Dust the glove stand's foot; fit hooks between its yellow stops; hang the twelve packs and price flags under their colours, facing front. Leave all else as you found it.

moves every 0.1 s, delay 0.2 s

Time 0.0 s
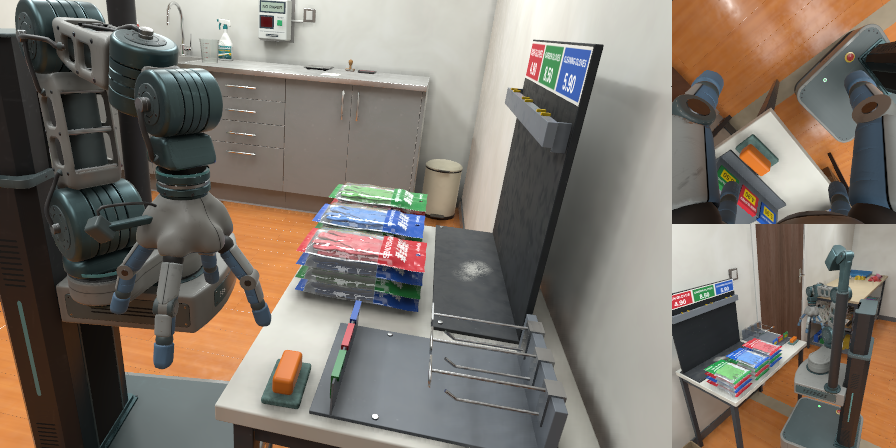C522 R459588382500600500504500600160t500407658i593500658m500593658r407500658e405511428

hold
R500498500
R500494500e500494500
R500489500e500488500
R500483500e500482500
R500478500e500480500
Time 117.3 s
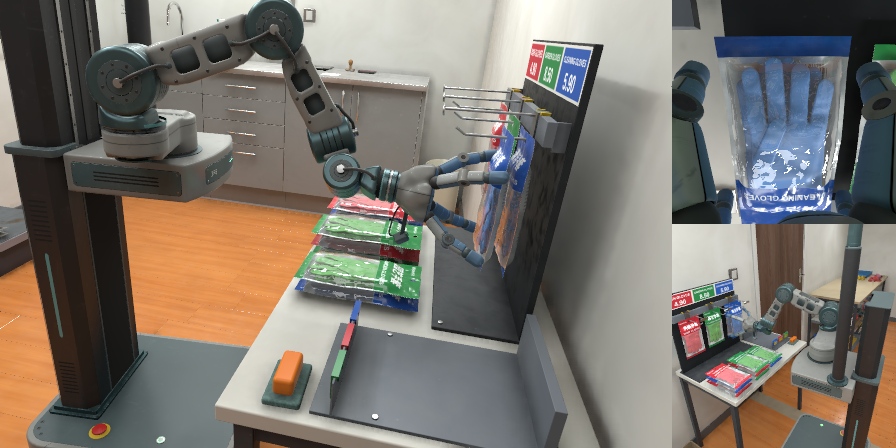C522 R570569450598508480519429568160t500388646i610500647m500611647r389500647e472504471

R477500509502500508500m500498501
R476501513503500513500i499500500
R475502517504500516500
R475503521504500518500
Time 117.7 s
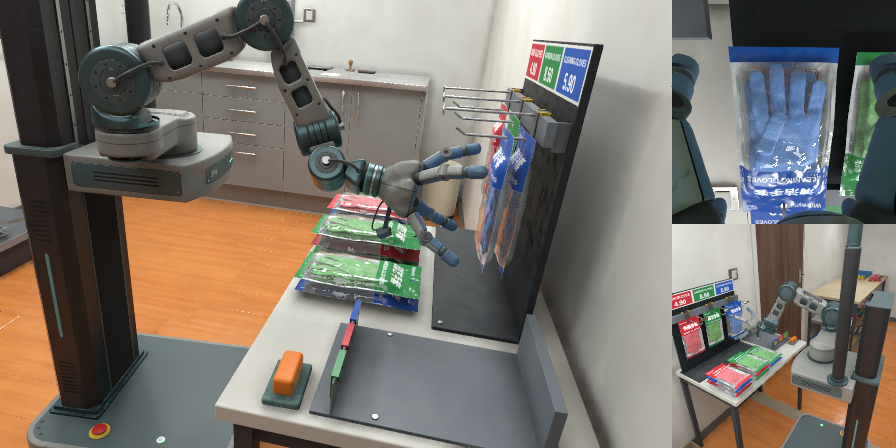C522 R560570452597516481525430567160t500388645i612500645m500612645r388500645e466495473

R476504524504500519500
R477504526505500520500
R478505527505499520500
R479505528504499520500
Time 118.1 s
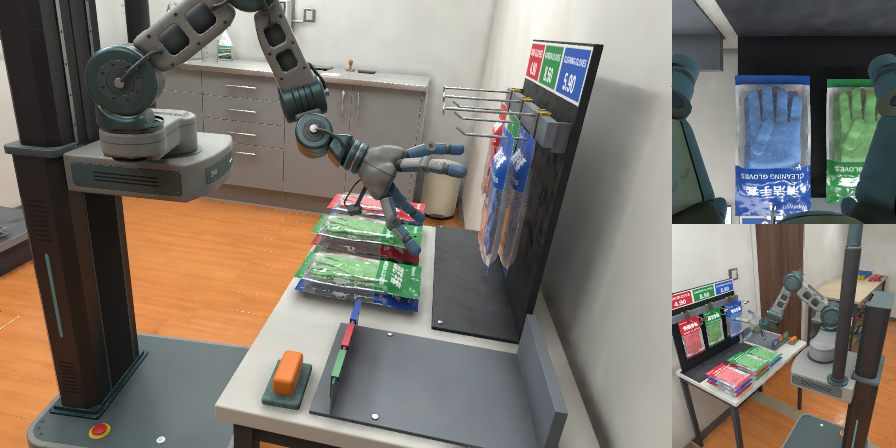C522 R550571461590541482542435563160t500388645i611500645m500612645r388500645e458481475

R480506528504500520500
R482506529505500520500
R482508529505500520500
R483508528505500520500
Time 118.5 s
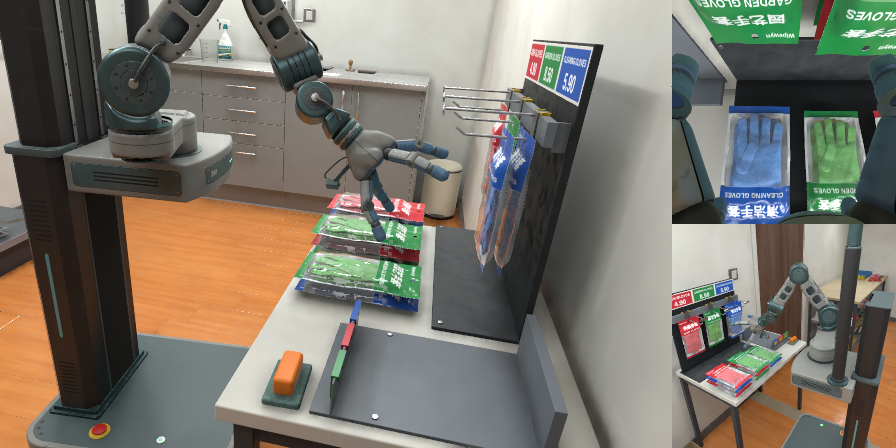C522 R540574472575564485559446560160t500388645i611500645m500612645r388500645e451473477

R484509529504499520500
R484511529504499520500
R485513528505500519500e508504505
R486515527505500519500
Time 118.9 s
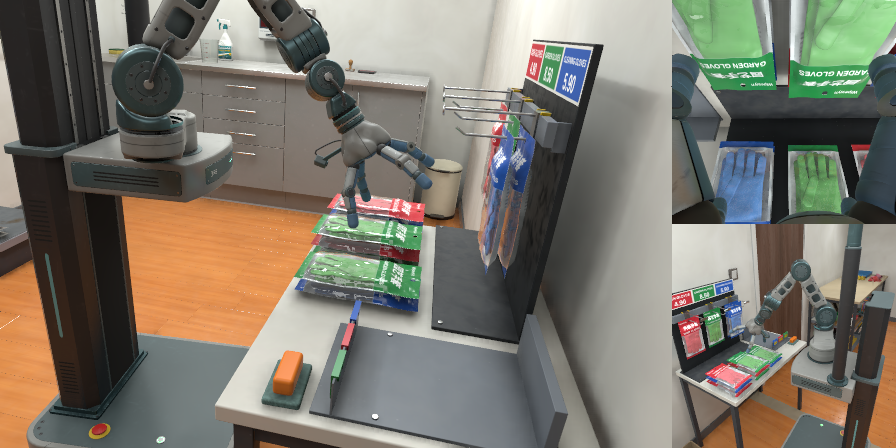C522 R532578483554583489572461558160t500388645i611500645m500612645r388500645e452470478

R485517526504500519500
R487520525504500519500
R489522522505500519500
R491522516504500517500
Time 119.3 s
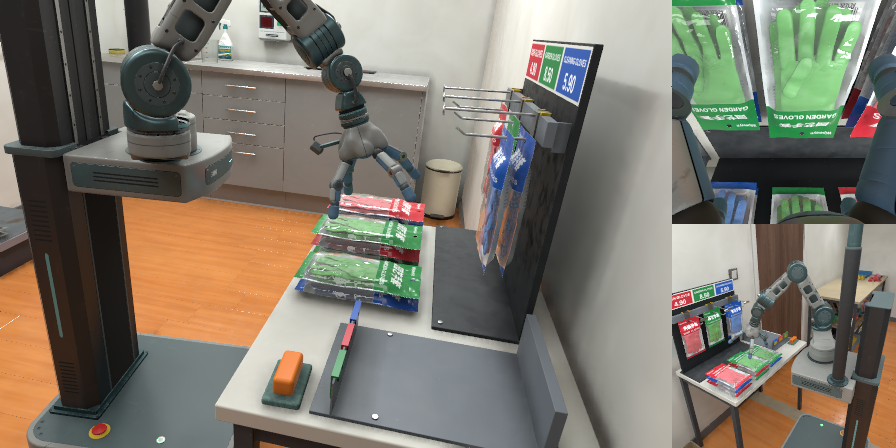C522 R525585494529595494580479556160t500388645i611500645m500612645r388500645e459473482

R494521512504499515500
R496519508503499512500
R498515504502500509500
hold
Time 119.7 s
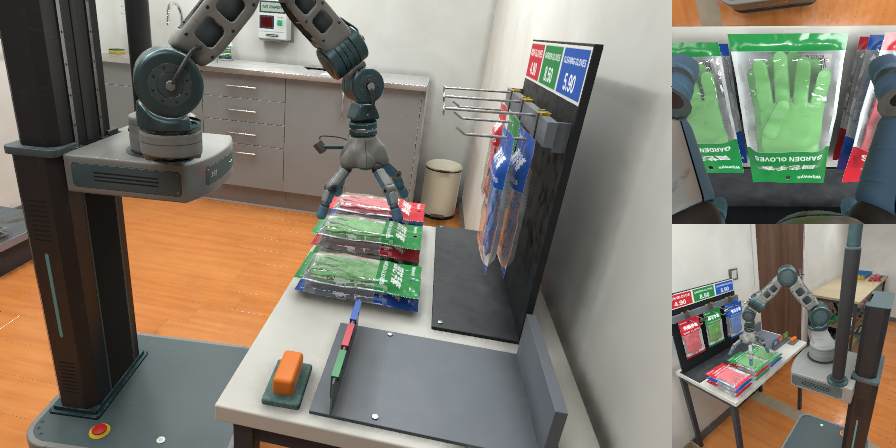C522 R520594501506600498583496556160t500388645i611500645m500612645r388500646e470479484

R500502500501500501500
hold
hold
R500509501
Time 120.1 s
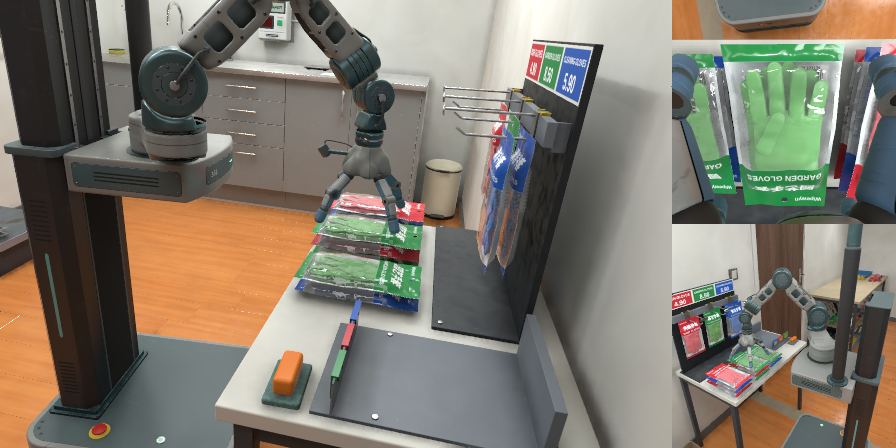C522 R520597502500600500583500556160t500388645i611500645m500612645r388500646e472481484

R499518502500499500500
R499522501
R499519500
R500516500
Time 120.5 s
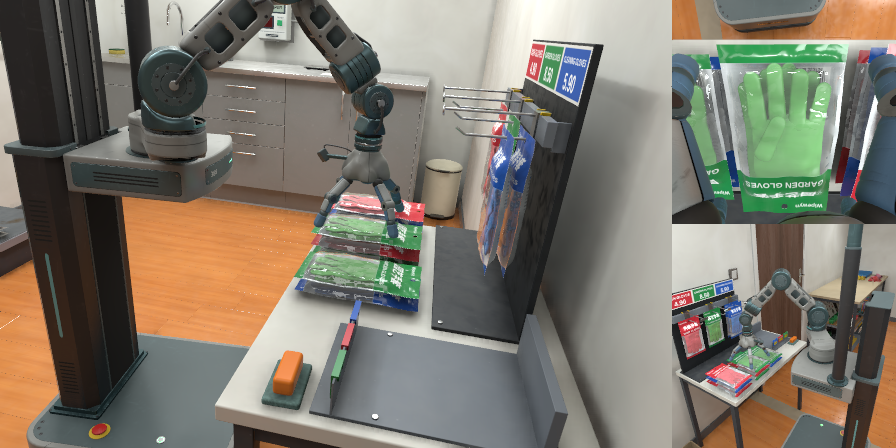C522 R520602502500600500583500556160t500388645i611500645m500612645r388500646e475484486

R501514500
R500509500
hold
hold
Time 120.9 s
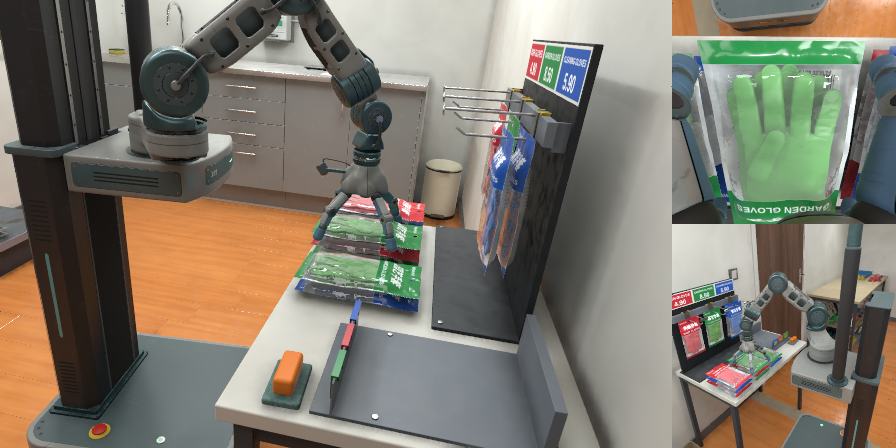C522 R520609502500600500583500556160t500388645i611500645m500612645r388500646e478487487

R500499500t500506505i494500505m500494505r505500504
R500498500t500512509i488500509m500488509r511500508
R500497500t500512509m500487509r513500509
R500497500t500502500i499500500m500496502r503500501
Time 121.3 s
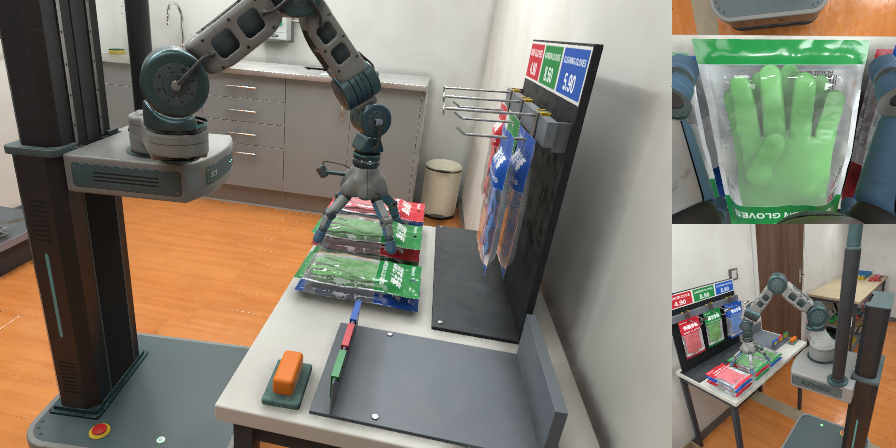C522 R520609502500600500583500556160t500391648i609500648m500609648r390500647e478486487

Rt500506502i491500504m500491504r509500504
R500499500t500511504i482500507m500482507r518500507
Rt500516506i474500509m500475509r525500509
Ri477500508
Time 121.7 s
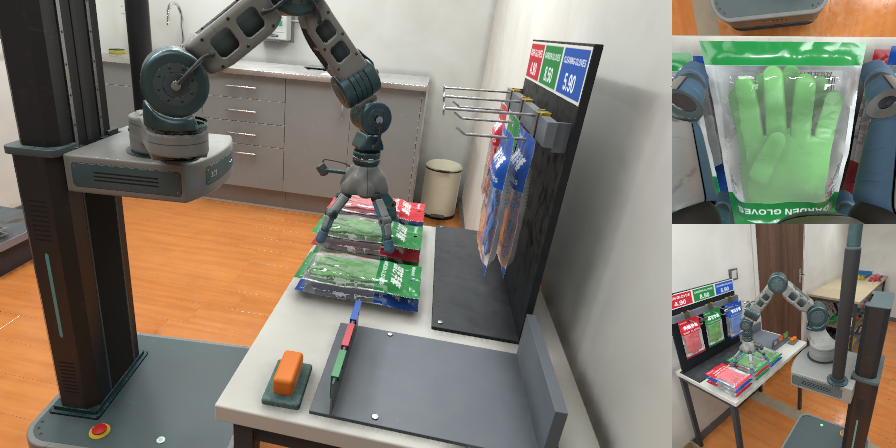C522 R520608502500600500583500556160t500397651i604500651m500603652r396500651e478486487

Rt500512505
hold
Rt500509504m500483505
R500500500r516500505
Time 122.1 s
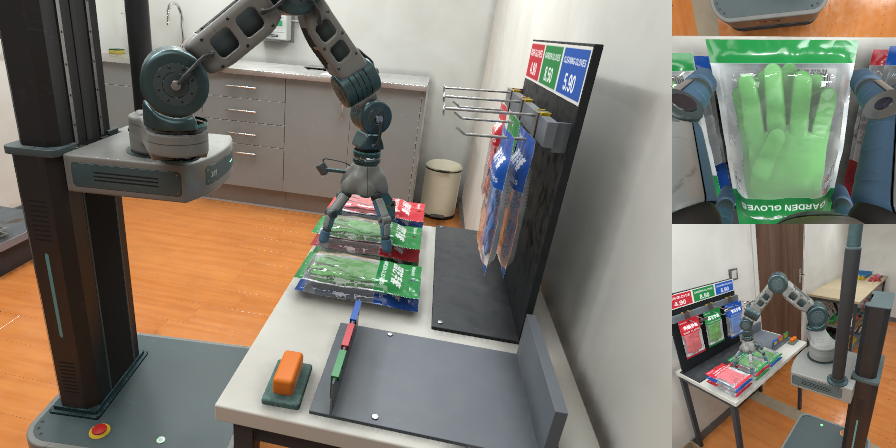C522 R520608502500600500583500556160t500404654i594500655m500594655r405500655e477486487

R500494500t500508503
R500487500500500499500
R500483500499500496500
R499482499498500492500r513499504
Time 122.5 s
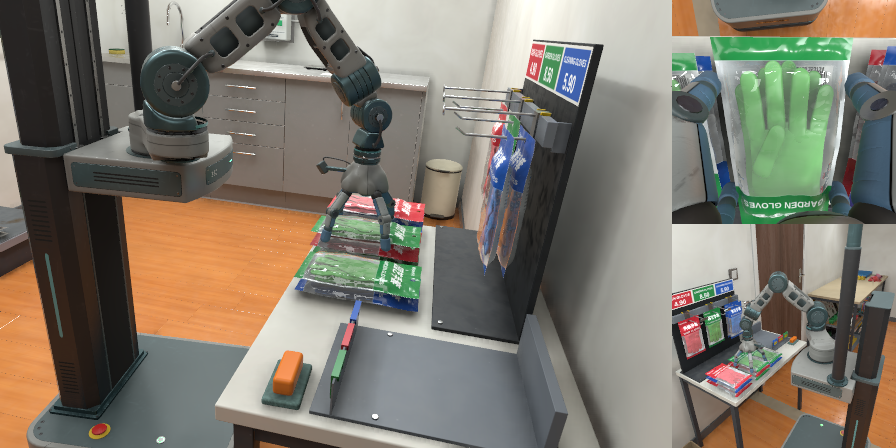C522 R520605502500600500583500556160t500408656i590500656m500590657r408500656e476484486

R501482500497500487500i490499503r513499504
R502481499497500484500i490499503r513499504
R504479499496500482500i490499503r513499504
R506479499496500481500t500506502i490499503r512499504e472489503
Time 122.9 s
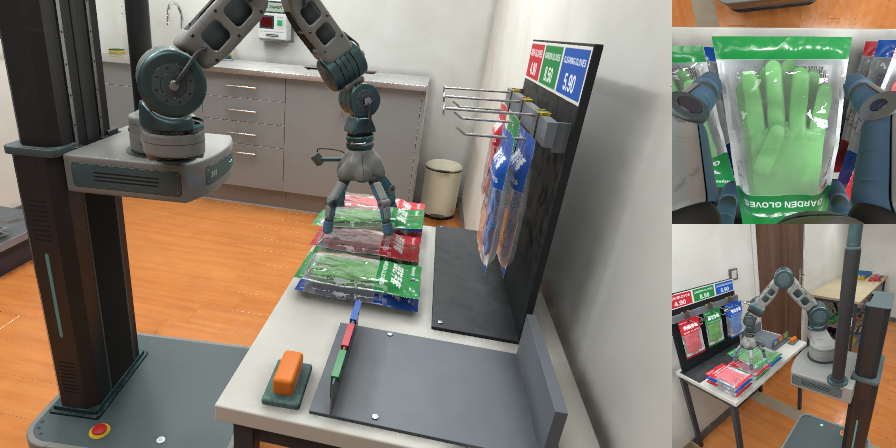C522 R521598502517598497582487556160t500408656i589500657m500590657r409500656e467478486

R507479499496500481500i491499503r512499504e473493503
R508480498495500482500i491499503r512499504
R509481498495500482500i491499502r512499503
R511483498496500481500i491499502r512499503
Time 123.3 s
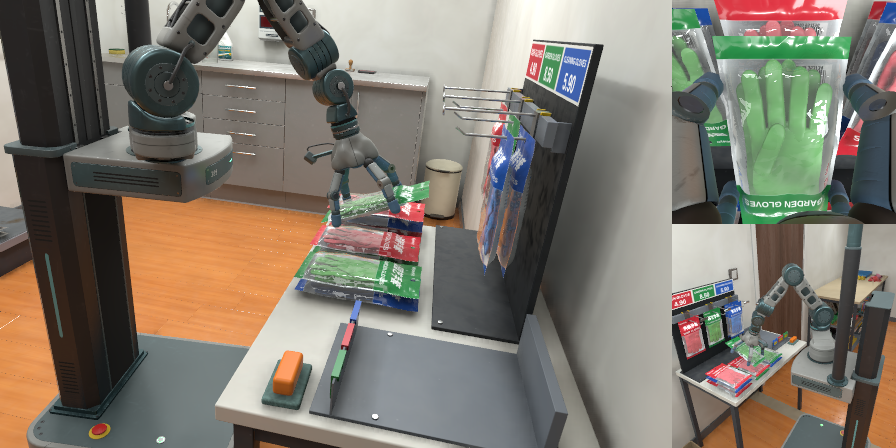C522 R524589501543590492576469558160t500409657i589500657m500589657r409500657e456474487

R511483497496501481500i491499502r512499503
R512484497495501481500i491499503r512499503
R512485498495500481500i491498503r512498503
R512485497495500481500i491498503r512498504
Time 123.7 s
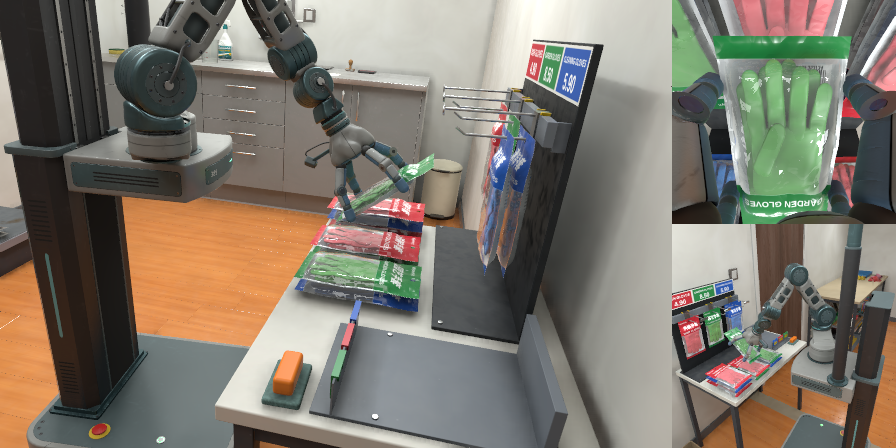C522 R530581500566574487565453559160t500409657i589500657m500589657r410500657e452474491

R512485497496500481500i491498502r512498503
R513486497496500481500i491498502r512498503
R512487498496500482500i491498502m500490503r512498503e508520523
R511488498496500484500t500506502i491498503r512498504
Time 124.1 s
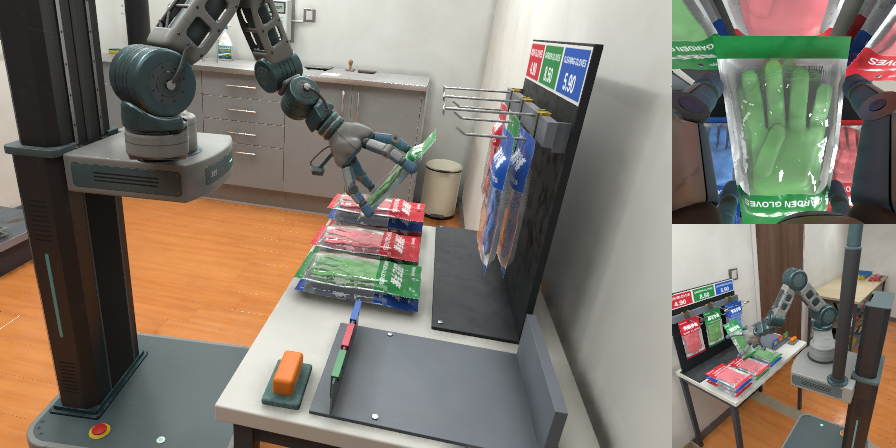C522 R535574499583553484550440562160t500409657i589500657m500589657r410500657e452480499

R509491499497500487500i492498503r512498504
R506493498498501490500i492498503r512498504
R503496499i491498502r512498503e505508509
R501498500499500498500i491498502r512498503
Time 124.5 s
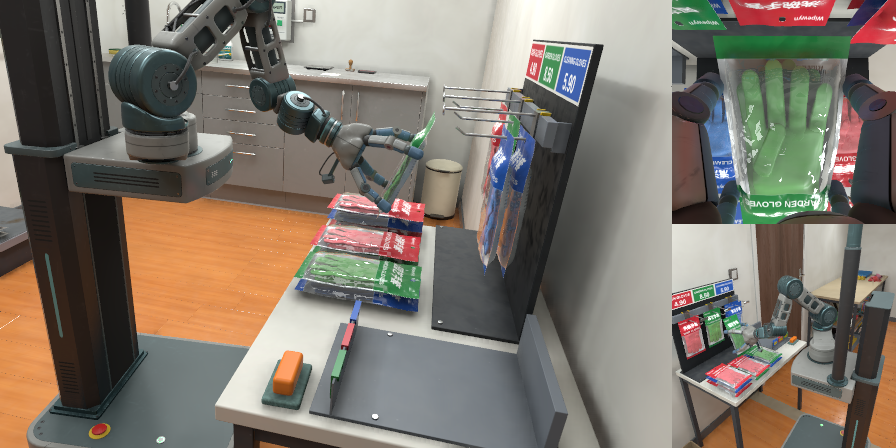C522 R539570498592536482538434564160t500410657i589500657m500589657r410500657e454487505

Ri491498502r512498503
R500500499i491498503r511498503
Ri491498503r511498503
R504497499i491498503m499490503r511498503
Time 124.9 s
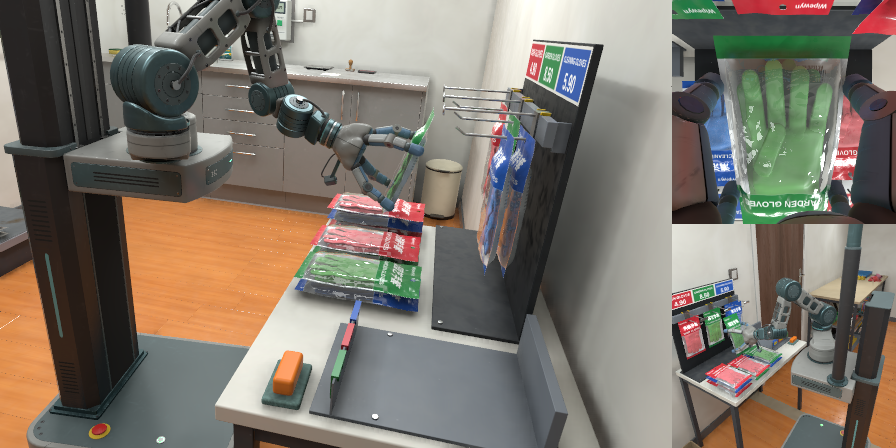C522 R540569498592534482537433565160t500410657i589500657m500589657r410500657e455488507

R511489497500501502500i491498502m499490503r511498503
R516487495t500506502i491498503m499490503r511498504
R517491495500501501500i492497503m499490503r511497504
R516496496i492497503m499490503r512497504
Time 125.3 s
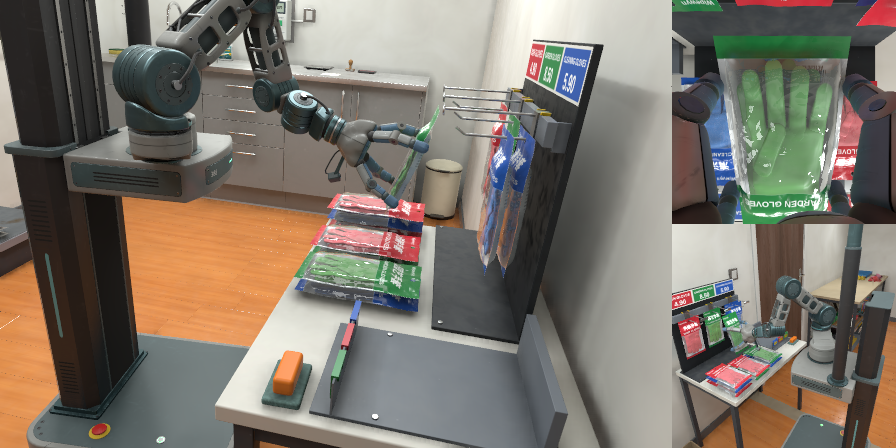C522 R544566497592535481539434564160t500410657i589500657m500589657r410500657e457484504

R515498497i491497502m499490503r512497503
R513501497i491497502m499490503r512497503
R511503497i491497502m499490503r511497503
R512505497500500499500i491497503m499490503r511497503
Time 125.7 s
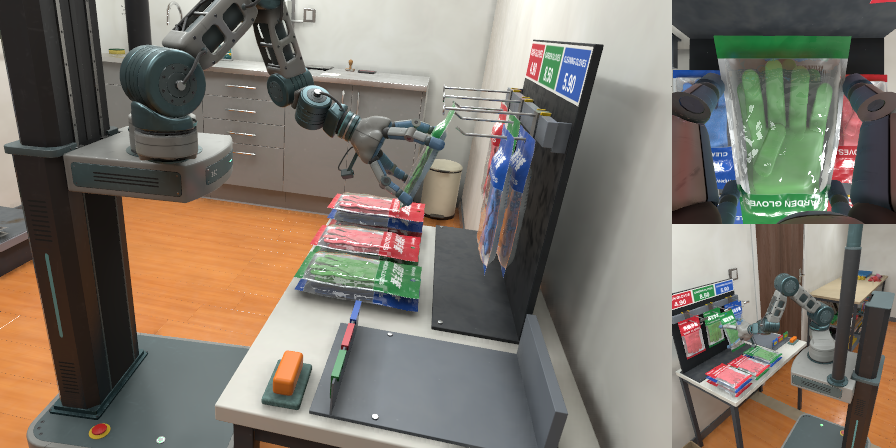C522 R550565496591536480539434564160t500410657i589500657m500589657r410500657e461484502

R514507497499500497500i491497503m499490503r511497503
R519508496499500495500t500506502i491497503m499490503r511497503
R526506494498500492500i491497503m499490503r511497503
R534504492498500490500i491497502m499490503r511497503
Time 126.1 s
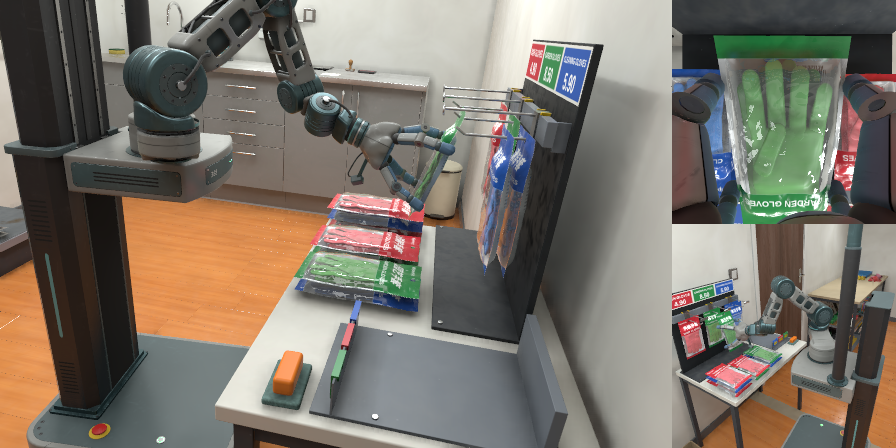C522 R556568495593532480537433565160t500410657i589500657m500589657r410500657e466489503

R538504491498500489500i491497502m499490503r511497503
R539503490497500488500i491497502m499490503r511497503
R537503491497499488500i492497503m499490503r511497503
R527502493498499491500i492497503m499490503r511497503
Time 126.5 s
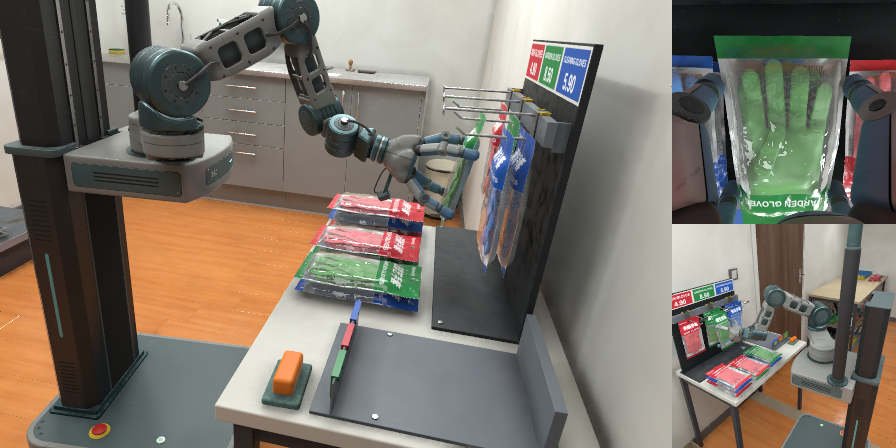C522 R572569491596517479527430567160t500410657i589500657m500589657r410500657e478502504

R512500497i491497503m499490503r511497503
R502499500i491497502m499490503r511497503
Ri491497502m499490503r511497503
Rt500507502i492497502m499490503r511497503
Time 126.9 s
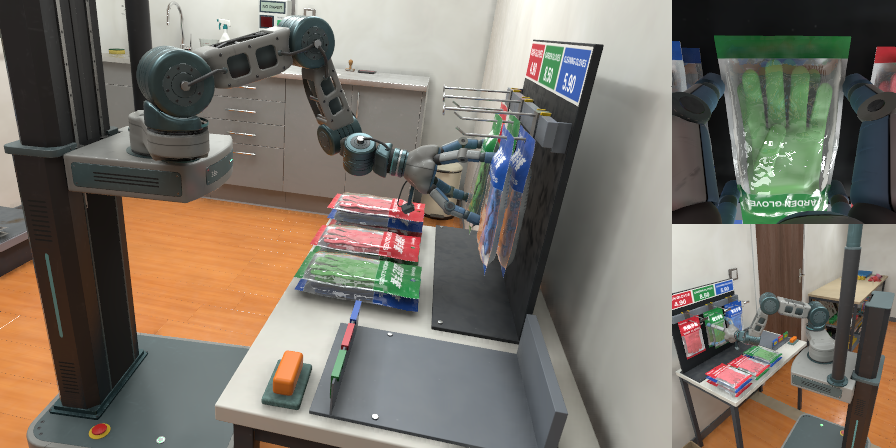C522 R579569490598509480520429568160t500410657i589500657m500589657r410500657e483509503

Ri492497503m499490503r511497503
Ri492497503m499490503r511497503
Rt500503501i496498502m500495502r505498502
Rt500499500i499500500m500499500r499500500
R499500500t500497500i502500500m500502500r498500500
R498500500t500496500i504500500m500504500r496500500
R497500501t500491497i510500497m500510497r491500497
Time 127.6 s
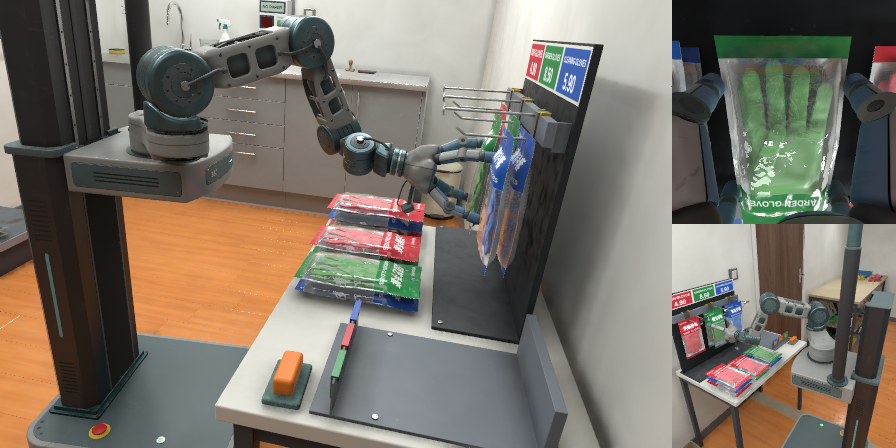C522 R579569490598509480520429568160t500409657i590500657m500590657r408500657e483509503

R495499501t500478486i523500486m500522487r479500487e493502500
R492500502t500481487i520500487m500520487r481500487
R487500502t500490493i511500492m500511492r489500492
R483500504500500502500t500499499i502500498r498500498
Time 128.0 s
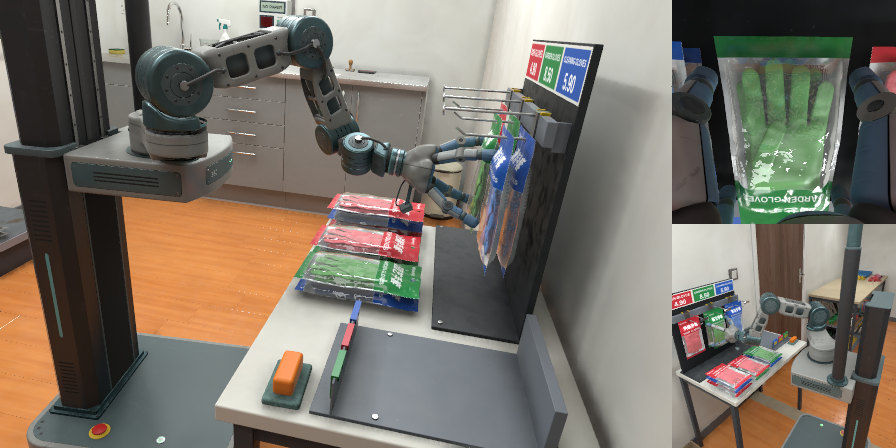C522 R577569490598509480520429568160t500392649i606500650m500606650r394500650e481509503

R479500506501500505500t500502501m500499500
R476500509502500510500
R475501514504501514500
R475502519504501517500
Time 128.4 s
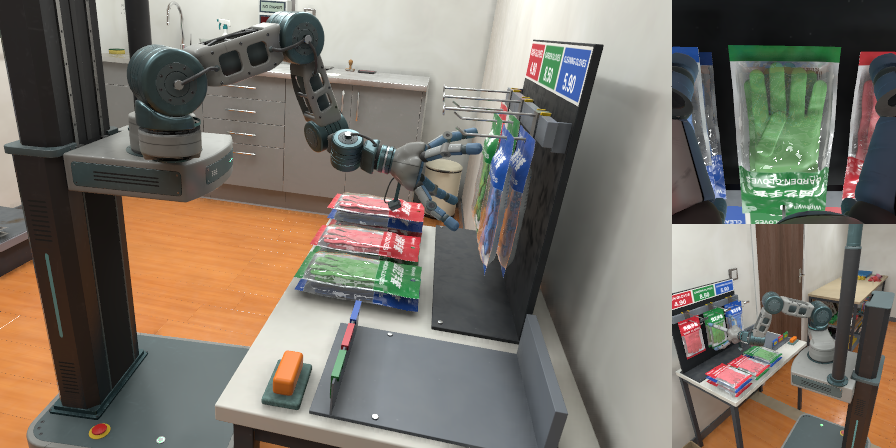C522 R569570492597514480524430567160t500388645i612500645m500612645r388500645e475503505

R475503522504500519500
R476504524505500519500
R478504526505500519500
R479505528505500520500
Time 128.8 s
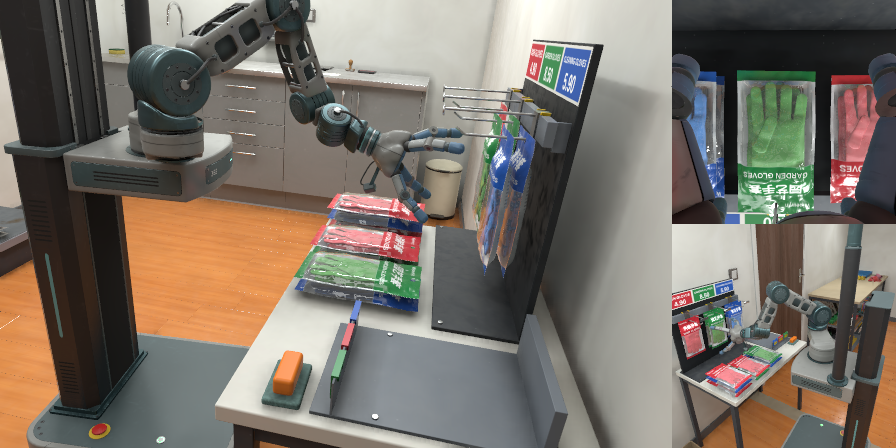C522 R559571499591537481540435564160t500389645i612500645m500611645r388500645e467487504

R480505528504500520500
R482506528505499520500
R483506529505499520500
R483507529505499520500
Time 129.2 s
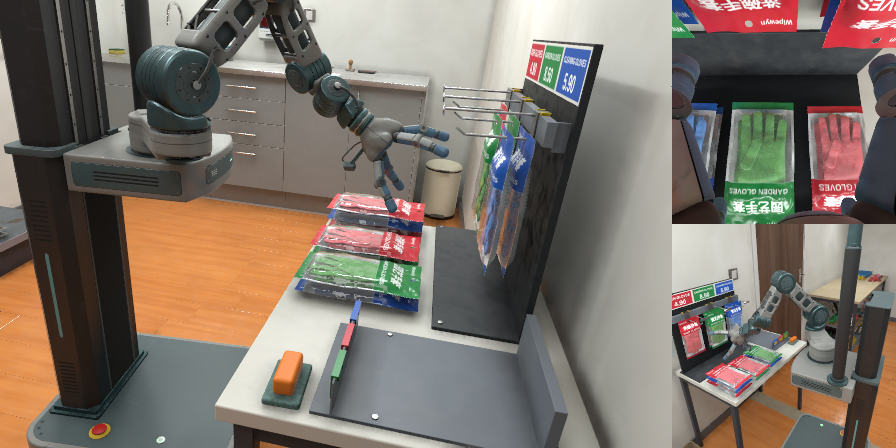C522 R549574510577561483557444560160t500389645i612500645m500611645r388500645e462478502

R483508529505500520500
R484510528505500519500
R485511528504500519500
R485513527504499519500
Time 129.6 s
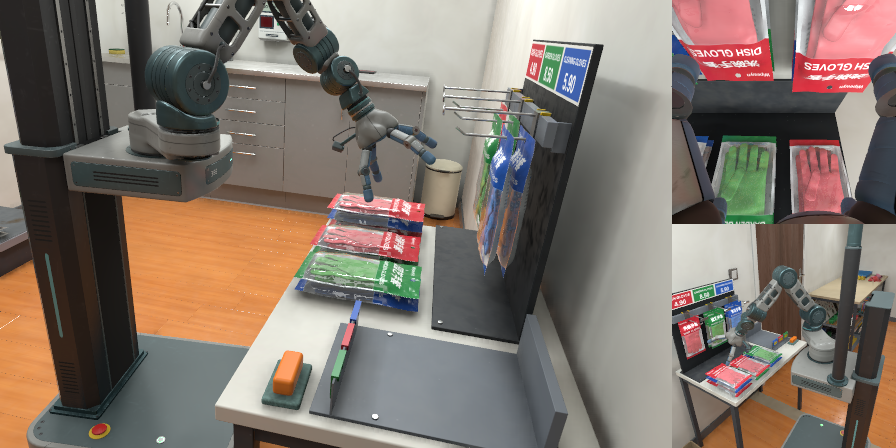C522 R541577522557581488570459558160t500389645i612500645m500611645r388500645e463475502

R486515527505499519500
R487518525505500519500e519512506
R488520523505500519500
R490522519505500518500
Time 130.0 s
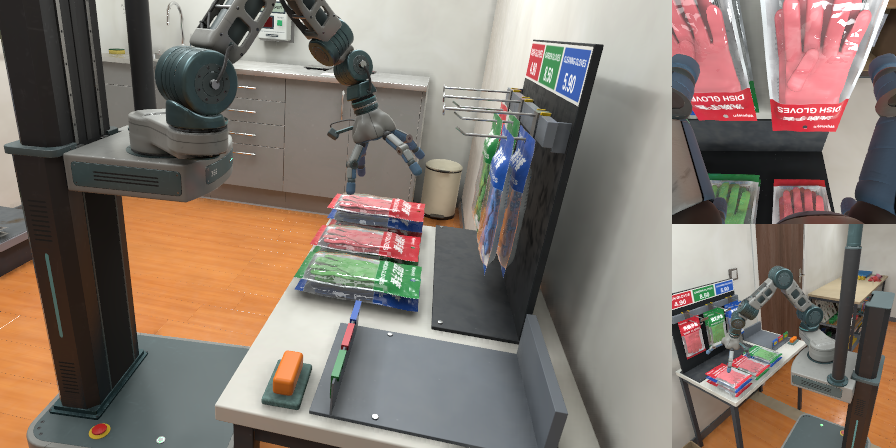C522 R534584533534594493579476556160t500389645i612500645m500611645r388500645e469477505

R492522515504500517500
R495521510504500514500
R498518506503500511500
R499512502502500507500
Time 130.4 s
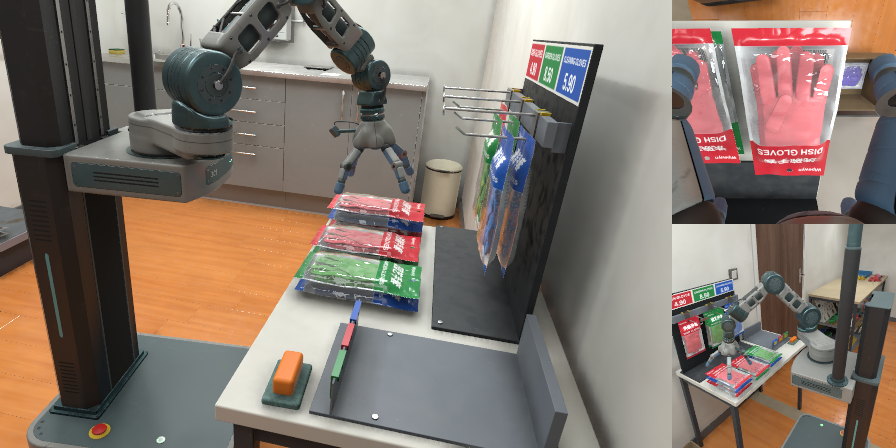C522 R529593541509600498583494556160t500389645i612500645m500611645r388500645e479484508

hold
R500501501501500501500
R500500500
hold
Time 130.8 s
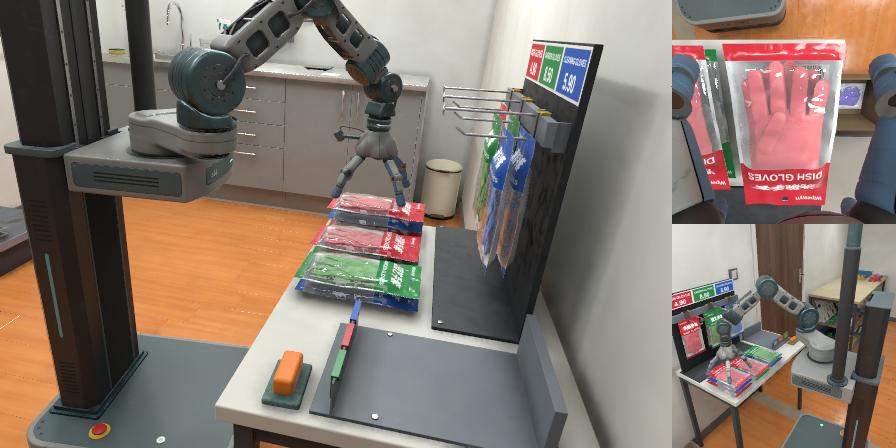C522 R528597542500600500583500556160t500389645i612500645m500611645r388500645e483486509

R500502500
R498510500
R498518501500499499500
R498521501
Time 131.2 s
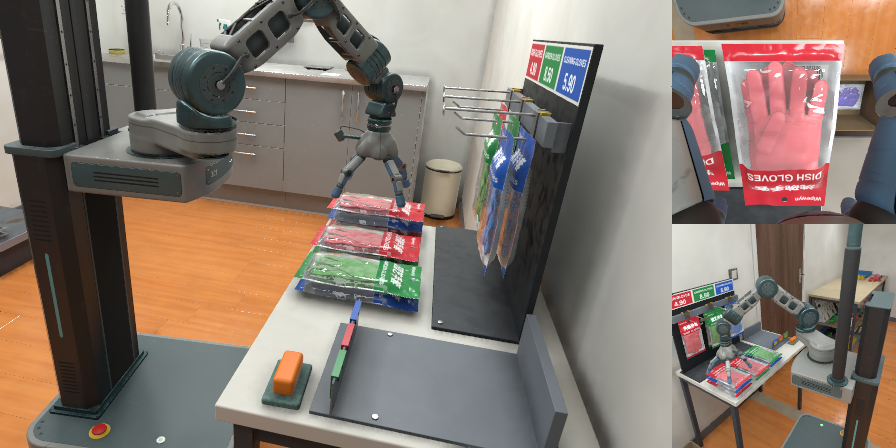C522 R528598542500600500583500555160t500389645i612500645m500612645r388500645e483487509

R500519501
R500517500
R500514500
R500508500
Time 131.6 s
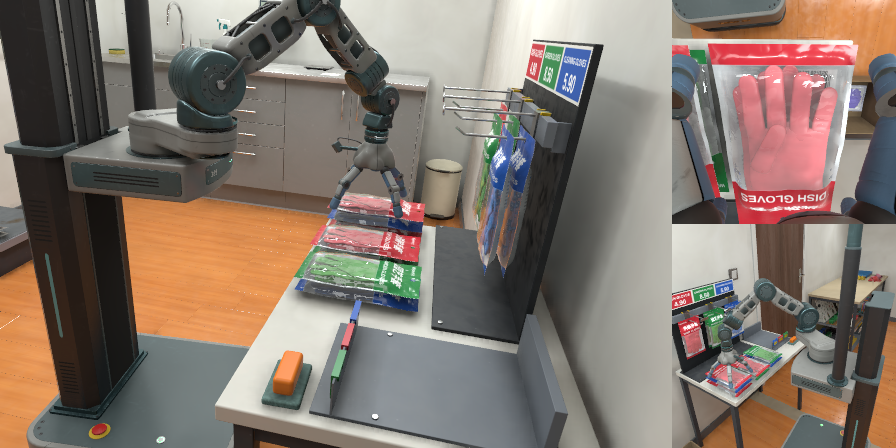C522 R527606542500600500583500556160t500389645i612500645m500611645r388500645e486491512

R500503500
hold
hold
R500499500t500512508i489500508m500488508r512500508
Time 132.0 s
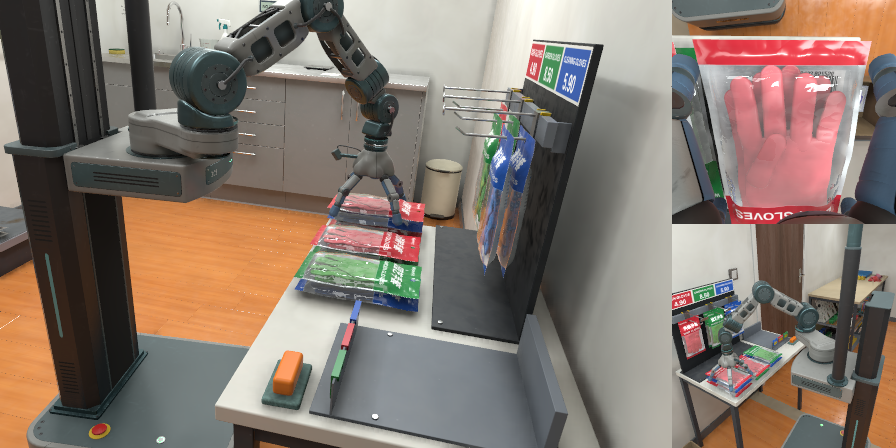C522 R527609542500600500583500556160t500389645i612500645m500611645r388500645e486492512

R500498500t500512509m500488509
R500497500t500511508i487500509r512500508
R500498500t500500499i494500502m500498500r503500501
R500499500t500505501i486500505m500489504r510500504
R500499499t500511504i478500508m500480507r520500507
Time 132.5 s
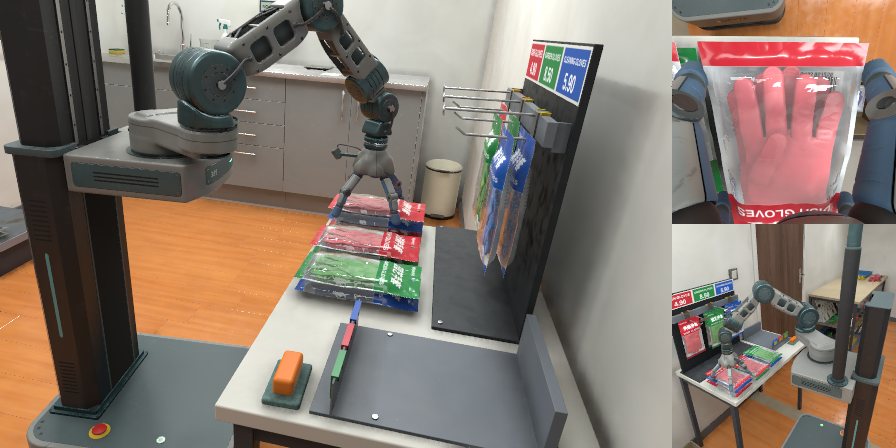C522 R527608542500600500583500556160t500396652i606500651m500605651r396500651e486492512

Rt500513505i478500508m500480507r521500507
Ri481500507r519500507
Rt500510504
Rt500509503
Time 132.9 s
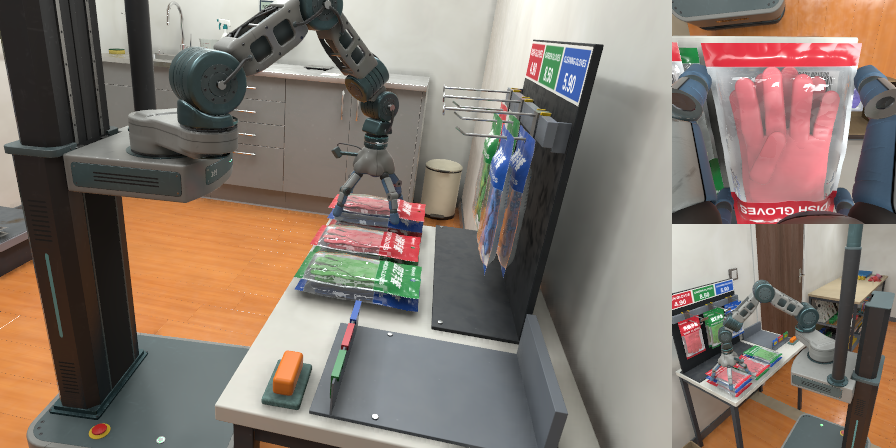C522 R527608542500600500583500556160t500401653i598500654m500598653r402500653e486492512

Rt500508503m500487505
R500499501
R500493501r513499504
R500487500t500506502i490499503
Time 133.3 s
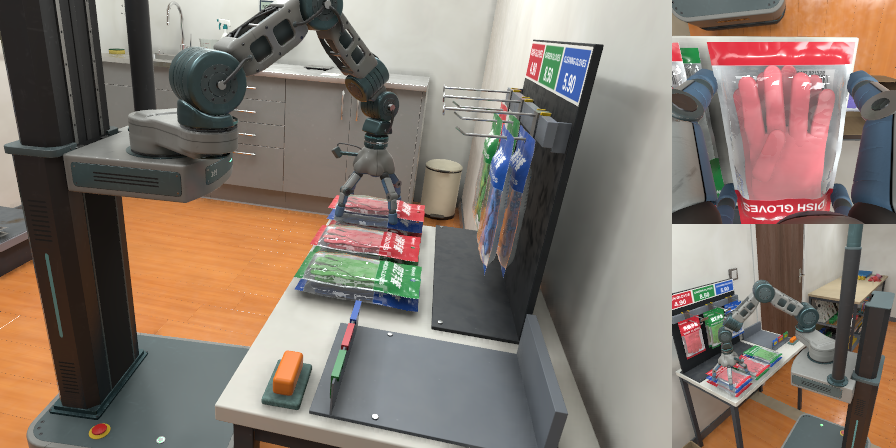C522 R527608542500600500583500556160t500405654i592500656m500593655r407500655e486491512

R500483500499500496500i491499503r511499503
R500482500498500492500t500506502i491499503r511499503
R500481500497500487500i491499503r511499503
R502481499496500484500i492499502r510499503e473487500
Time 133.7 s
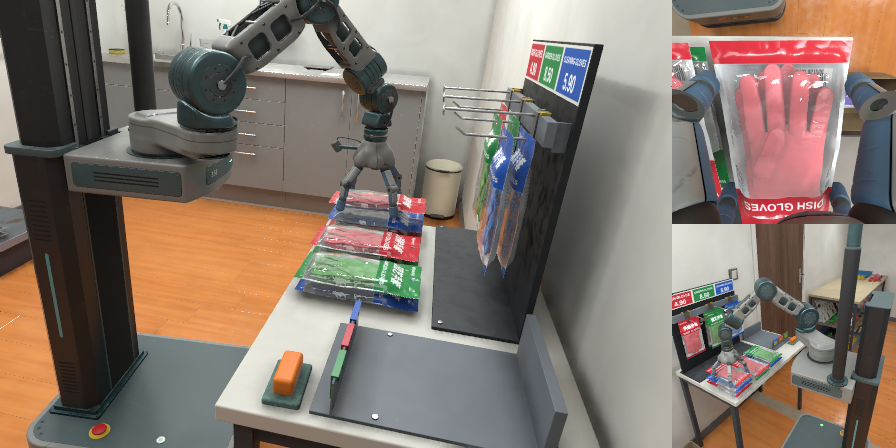C522 R528602542506600499583496556160t500407655i591500656m500592656r409500656e482487511

R504480499496500482500i492499502r510499503
R506479499496500481500i492499502r510499503
R508479499495500481500t500505502i492499502r510499503
R508480498495500481500i493499502m499491502r510499503
